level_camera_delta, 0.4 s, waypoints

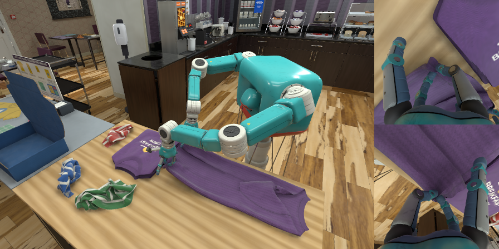R -3 696 910, -12 99 6, -86 -13 50, 0, tips 0 -5 121, 85 0 118, 0 8 120, -76 0 121. L -116 699 715, -12 99 7, -86 -14 49, 2, tips 0 7 123, 76 0 122, 0 -9 123, -85 0 117. Base. Camera 1590, -1 55 84, 100 2 0

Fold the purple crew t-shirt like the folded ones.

R496494502502500502500t500519485i501500500m500473478r500500500 L497494502502500501498t500477483i500500500m500533473r499500500 B500500500
